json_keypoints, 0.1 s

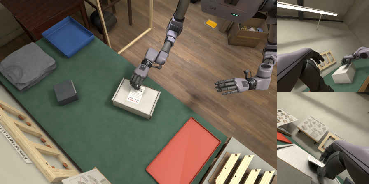R 571 -293 106, 72 -3 -70, 70 -3 72, 17, tips 15 30 125, 22 62 125, 5 63 126, -12 63 121, -32 64 109. L 426 132 202, 35 -73 -59, -44 43 -79, 84, tips 15 3 124, 25 -96 126, 5 -96 126, -15 -96 122, -38 -94 107. Base. Camera 1021 -122 1047, -40 -15 -90, -40 91 3
{"right": {"points": [485.1, -288.7, 189.9, 558.0, -292.0, 92.8, 584.1, -293.1, 119.6], "thumb": [15.2, 30.2, 124.6], "index": [21.8, 62.2, 124.8], "middle": [5.0, 63.0, 125.6], "ring": [-12.2, 62.9, 121.5], "little": [-31.6, 64.0, 109.4]}, "left": {"points": [383.9, 219.5, 273.0, 402.9, 154.6, 161.1, 448.3, 109.8, 242.8], "thumb": [14.9, 2.7, 124.4], "index": [25.0, -96.1, 125.6], "middle": [5.0, -95.7, 125.5], "ring": [-15.2, -96.2, 121.9], "little": [-38.1, -94.5, 106.6]}, "base": [0.0, 0.0, 0.000]}

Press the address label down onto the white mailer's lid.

{"right": {"points": [501.0, -291.0, 203.3, 555.4, -292.5, 92.7, 598.7, -293.3, 128.1], "thumb": [15.2, 20.2, 124.7], "index": [22.9, 73.7, 125.9], "middle": [5.0, 73.4, 125.6], "ring": [-13.2, 73.4, 121.5], "little": [-33.7, 73.9, 109.5]}, "left": {"points": [384.0, 219.6, 272.8, 403.1, 154.6, 161.1, 448.3, 110.0, 242.4], "thumb": [15.1, 1.8, 124.3], "index": [24.8, -96.1, 125.6], "middle": [5.0, -95.6, 125.4], "ring": [-15.2, -95.8, 121.8], "little": [-38.2, -95.0, 107.6]}, "base": [0.2, 0.0, 0.000]}
